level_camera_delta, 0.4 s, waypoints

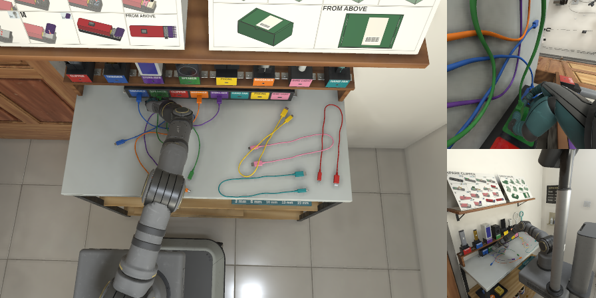R -230 1117 526, 2 64 77, -100 4 -1, 6, tips 17 26 91, 16 51 91, 5 38 53. Base. Camera 1145, 0 96 29, 100 0 0

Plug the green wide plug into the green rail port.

R501500504500498499494t500522486i504478483m500500500 B500500500
